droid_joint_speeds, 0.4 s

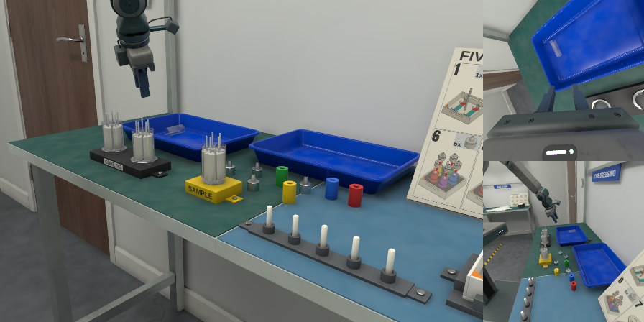R joints -25 38 -1 104 -134 -22 -9, 576 295 151, 24 39 -89, -7 -91 -42, 33. Torso joints 572. Base. Camera 210 -678 304, 53 79 -31, 83 -56 2

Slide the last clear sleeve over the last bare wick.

[-0.49, 0.51, -0.28, -0.40, -0.39, 0.89, -0.28, 0.70, 0.000, 0.000, 0.000, 0.000]
